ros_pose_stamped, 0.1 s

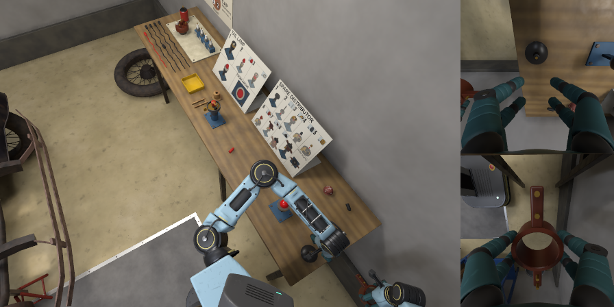R 534 -214 108, 0 0 -100, 100 0 0, 58, tips 19 -37 131, 19 37 131, -19 40 131, -19 -39 131. L 462 24 175, 20 1 -98, 1 100 1, 38, tips 18 27 131, 19 -27 131, -19 -27 131, -19 27 131. Base. Camera 61 65 1219, 24 42 -87, 87 -50 0
right_pose: {position: {x: 0.5339, y: -0.2138, z: 0.1081}, orientation: {x: -0.707, y: -0.707, z: 0.002, w: 0.002}}
right_gripper: {position: 0.0582}
right_thumb: {thumb_x: 0.0187, thumb_y: -0.0369, thumb_z: 0.1305}
right_index: {index_x: 0.0186, index_y: 0.0375, index_z: 0.1311}
right_middle: {middle_x: -0.0186, middle_y: 0.0399, middle_z: 0.1312}
right_ring: {ring_x: -0.0186, ring_y: -0.0395, ring_z: 0.1311}
left_pose: {position: {x: 0.4622, y: 0.0242, z: 0.1751}, orientation: {x: 0.006, y: 0.995, z: 0.003, w: 0.101}}
left_gripper: {position: 0.0381}
left_thumb: {thumb_x: 0.0181, thumb_y: 0.0271, thumb_z: 0.1309}
left_index: {index_x: 0.0186, index_y: -0.0273, index_z: 0.1309}
left_middle: {middle_x: -0.0186, middle_y: -0.0268, middle_z: 0.1309}
left_ring: {ring_x: -0.0186, ring_y: 0.0267, ring_z: 0.1309}
base: {forward: 0.0000, left: 0.0000, turn_left: 0.000}

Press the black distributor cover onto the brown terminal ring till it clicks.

right_pose: {position: {x: 0.5339, y: -0.2120, z: 0.1089}, orientation: {x: -0.707, y: -0.707, z: 0.003, w: 0.001}}
right_gripper: {position: 0.0428}
right_thumb: {thumb_x: 0.0186, thumb_y: -0.0223, thumb_z: 0.1285}
right_index: {index_x: 0.0196, index_y: 0.0125, index_z: 0.1261}
right_middle: {middle_x: -0.0176, middle_y: 0.0118, middle_z: 0.1262}
right_ring: {ring_x: -0.0176, ring_y: -0.0125, ring_z: 0.1261}
left_pose: {position: {x: 0.4621, y: 0.0263, z: 0.1751}, orientation: {x: 0.006, y: 0.995, z: 0.002, w: 0.101}}
left_gripper: {position: 0.0378}
left_thumb: {thumb_x: 0.0182, thumb_y: 0.0268, thumb_z: 0.1302}
left_index: {index_x: 0.0186, index_y: -0.0270, index_z: 0.1309}
left_middle: {middle_x: -0.0186, middle_y: -0.0270, middle_z: 0.1309}
left_ring: {ring_x: -0.0186, ring_y: 0.0269, ring_z: 0.1309}
base: {forward: -0.0011, left: -0.0030, turn_left: 0.000}
